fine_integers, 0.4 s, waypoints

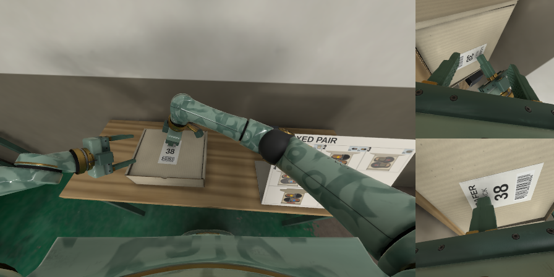R 469 155 898, 1 38 -93, -100 5 1, 0. L 398 274 962, 64 -49 -59, 68 0 73, 80. Base. Head 0 53. Camera 136 1 1377, 60 0 -80, 0 -100 0
46933,15457,89801,-19583,20604,3967,0,39761,27416,96170,17374,13764,2677,8000,0,0,0,1,9313

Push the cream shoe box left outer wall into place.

44295,15577,89551,-19593,20608,3972,0,43151,34666,94411,18624,15816,2120,9562,-3,-4,0,-2,9314
